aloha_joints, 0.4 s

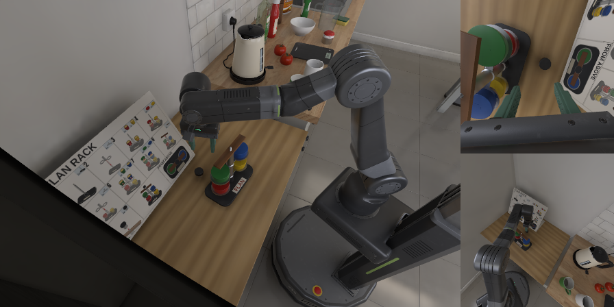R joints -48 40 57 0 84 -82, 502 397 157, 0 -1 -100, 77 64 -1, 55. Torso joints 370. Camera 76 671 757, 45 -42 -78, -67 -74 2
[-0.841, 0.697, 0.987, -0.001, 1.461, -1.423, 0.50, 0.370]

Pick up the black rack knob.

[-0.853, 0.799, 1.030, -0.002, 1.307, -1.617, 0.50, 0.370]
